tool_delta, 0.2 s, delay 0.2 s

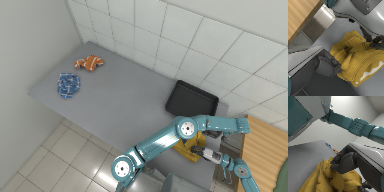R 342 785 80, -50 81 29, -71 -58 40, 0, tips 13 36 124, 21 48 125, 6 51 126. L 420 782 196, -67 64 38, -56 -77 32, 0, tips 15 -38 125, 22 -50 126, 4 -48 124. Base. Camera 1692, 6 88 47, 100 -7 0

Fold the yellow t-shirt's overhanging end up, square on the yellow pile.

R500484509499500500500t507538480i497476486m499486492 L500482506497500500500t505461479i496527485m502510494
